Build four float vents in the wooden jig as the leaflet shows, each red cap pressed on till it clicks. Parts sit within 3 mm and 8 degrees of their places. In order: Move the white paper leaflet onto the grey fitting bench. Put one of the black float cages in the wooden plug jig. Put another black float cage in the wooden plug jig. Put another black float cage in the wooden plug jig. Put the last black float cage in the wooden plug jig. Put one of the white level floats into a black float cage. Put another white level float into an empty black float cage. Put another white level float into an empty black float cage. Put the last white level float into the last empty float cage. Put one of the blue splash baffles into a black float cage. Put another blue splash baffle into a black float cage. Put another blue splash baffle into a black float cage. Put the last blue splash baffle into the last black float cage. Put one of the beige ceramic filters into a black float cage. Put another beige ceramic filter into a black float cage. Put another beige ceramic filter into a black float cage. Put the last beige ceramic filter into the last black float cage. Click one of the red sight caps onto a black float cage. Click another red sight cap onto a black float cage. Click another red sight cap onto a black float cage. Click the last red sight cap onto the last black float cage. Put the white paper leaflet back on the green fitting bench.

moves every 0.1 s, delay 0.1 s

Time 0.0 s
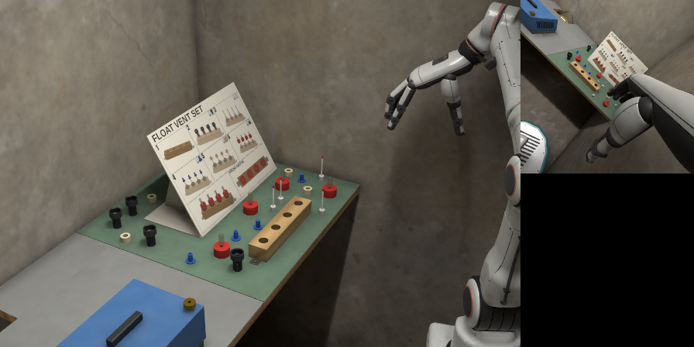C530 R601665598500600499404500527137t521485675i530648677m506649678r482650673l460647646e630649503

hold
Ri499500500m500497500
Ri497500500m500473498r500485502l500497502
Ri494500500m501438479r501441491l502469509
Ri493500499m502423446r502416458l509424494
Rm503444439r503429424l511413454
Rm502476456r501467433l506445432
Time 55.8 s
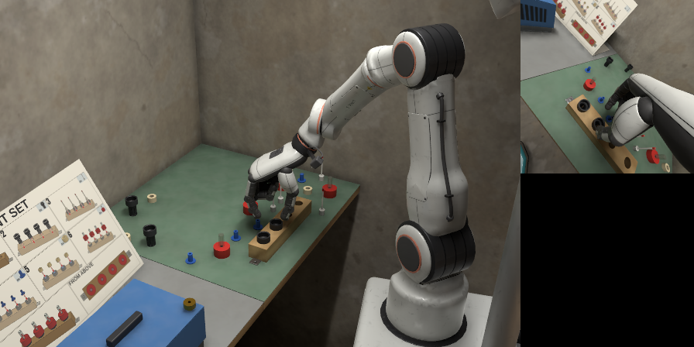C530 R501716581502600499401502515028t521532677i521601678m509561604r486557592l470556584e570589509

R449492496
R448494496
R448495496500500502500
R447495496
R448496496
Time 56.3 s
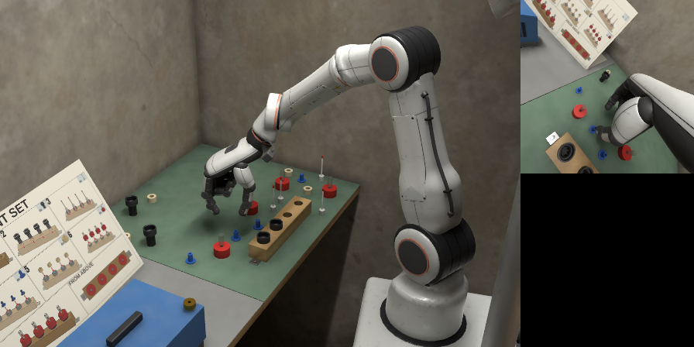C530 R476713579503600499401503515028t521532677i521601678m509562605r486557594l470555584e561591513

R448497496501500503500
R448498495
R448498495
R449500496
R450502497
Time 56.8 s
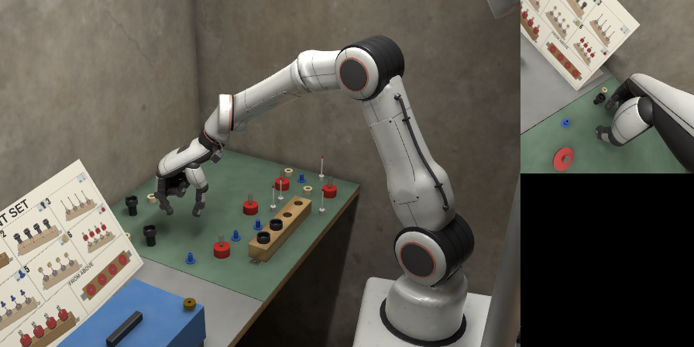C530 R445712578502600499401502515028t521532677i521601678m509562605r486557594l470555584e544600519

R459505497
R474509498
R487509499
R496504499
hold
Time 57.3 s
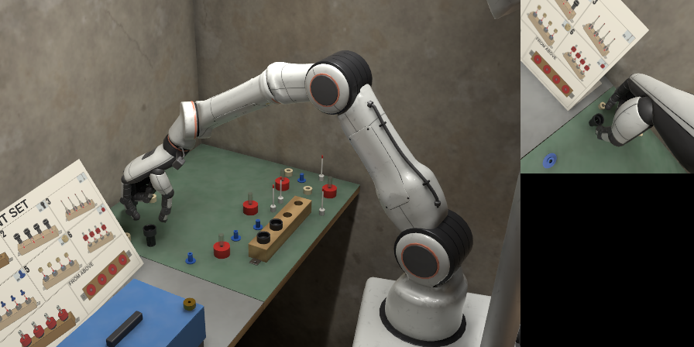C530 R428716577502600499401502515028t521532677i521601678m509562605r486557594l470555584e536606522

hold
R501500500500500501500
R501500500
hold
hold
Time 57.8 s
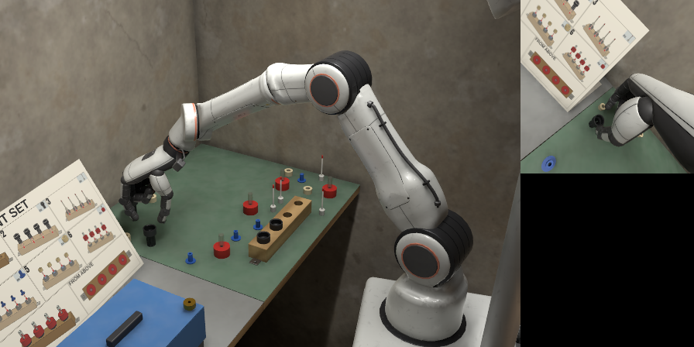C530 R428716577500600499401500515028t521532677i521601678m509562605r486557594l470555584e536606522

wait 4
R501498500
hold
hold
hold
R502505499
R502510500
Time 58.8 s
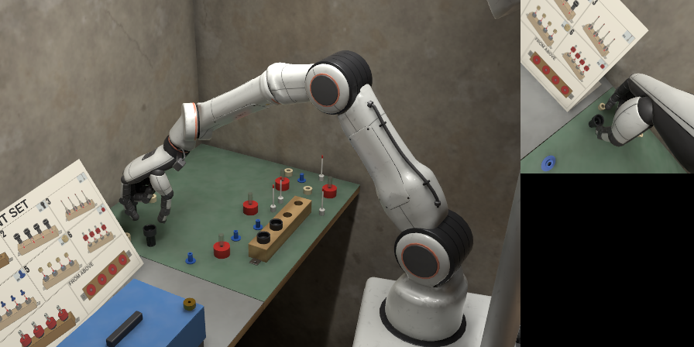C530 R428716577500600499401500515028t521532677i521601678m509562605r486557594l470555584e536606522

R502514500
R501514500t500503500i500498500
R501511500t500508500i500492500
R500507500t500511500i500489500
Rt500503499i500496499m500500499r500500499
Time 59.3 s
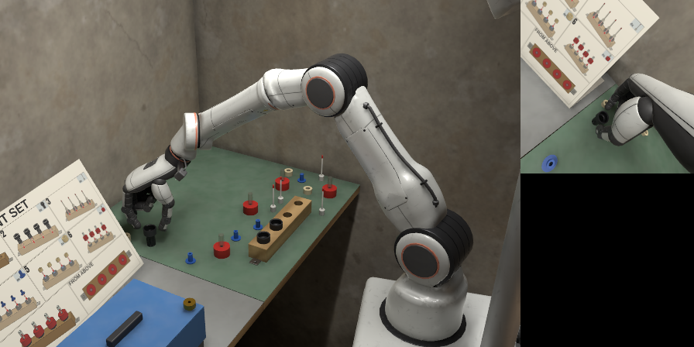C530 R429723577500600499401500515024t521535677i521599678m509562605r486557594l470555584e534608523

R501500499t501500500i500499500m500500501r500500501
Rt500501500i500497500m500501500r501500500
Rt501506499i501493499m500500497r500500498l501500498
Rt501510498i501490498m500499495r500500496l501501496
Rm500500495r500500496
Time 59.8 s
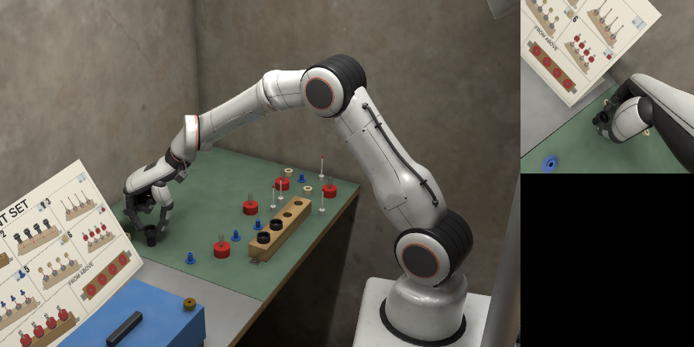C530 R429724577500600499401500515015t522541676i522592678m509562603r486557593l470555583e534608524

Rt501509498i501491498m500500495r500500496l501501496
Rm500500495r500500496l501501497
R501497500m500500496r500500496l501501497
R503489500m500500496r500501496l500501497
R507480501500501500500t500509498m500500496r500501496l500501497
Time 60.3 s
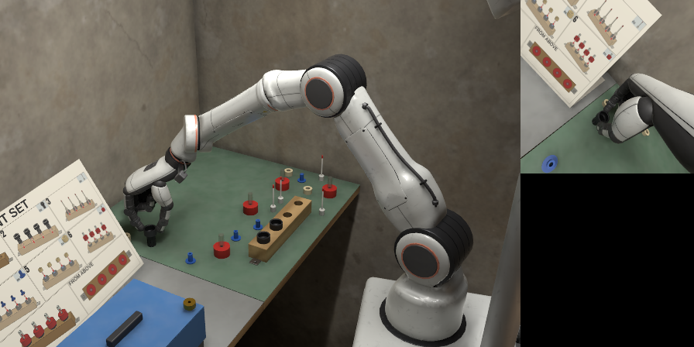C530 R429723577500600499401500515014t522541676i522591678m509562596r486557586l470557578e535607523

R520475504500502500500
R534474507500503500500m500501496r499501496l500501497
R544479509500505500500
R549484510500506499500
R550490511500505499500m500501498r500502498l500501499
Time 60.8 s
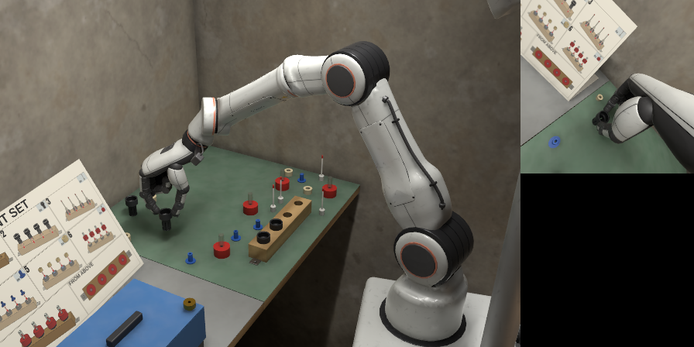C530 R442712580499600500402499520015t521541676i522591678m509563591r486558581l469559574e545599519

R550492511500506499500
R552494511499507499500
R553495511499506499500
R551496511500506498500
R551497511500507498500
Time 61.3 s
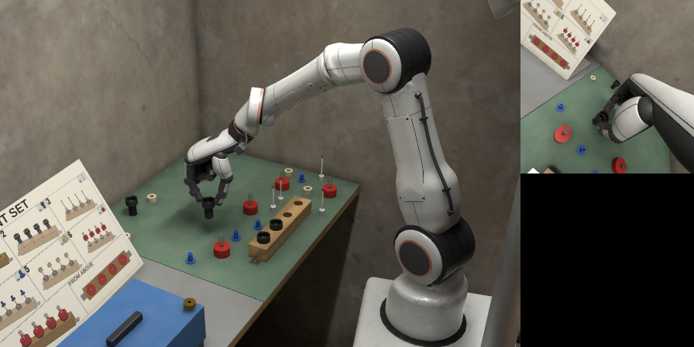C530 R471708586498600500405499532015t521541676i522591678m509564589r486560580l469560572e563591511

R552498511499507498500
R552499511499506499500
R552499511500506499500
R552500511500506498500
R549503510500505498500
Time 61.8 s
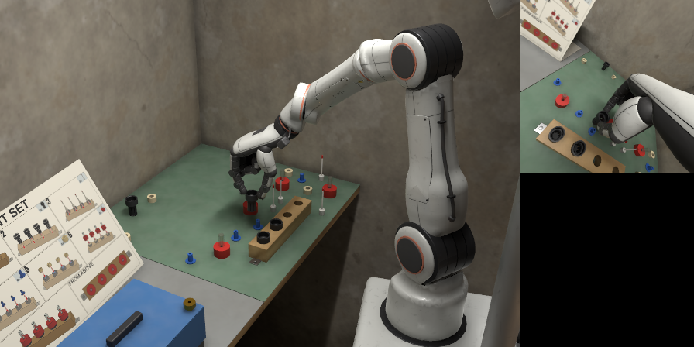C530 R499707592498600500410499544015t521541676i522591678m509564589r486560580l469560572e573587504

R547506510500504498500
R534509507
R520511504500501499500
R509509502
hold
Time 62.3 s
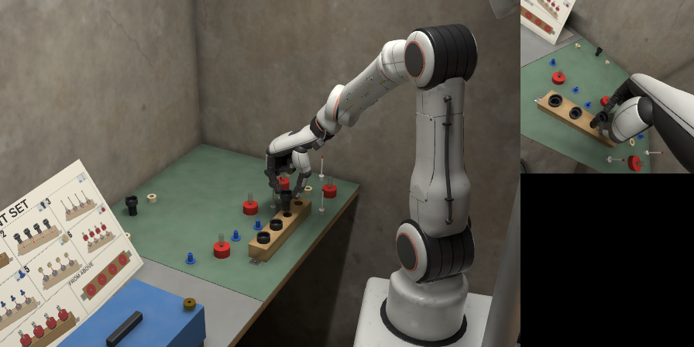C530 R516710596499600500413499548015t521541676i522591678m509564589r486560580l469560572e576587504

R500500500500500499500
hold
hold
hold
hold
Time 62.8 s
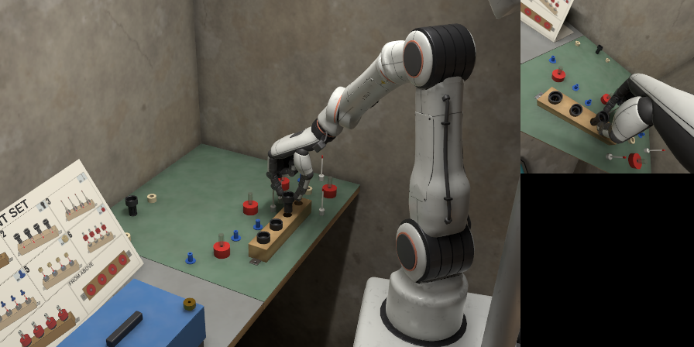C530 R517711596500600499413500549015t521541676i522591678m509564589r486560580l469560572e575587505

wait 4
R500500499
R499502499
R499504499
R500505499
R500505499
R500505500
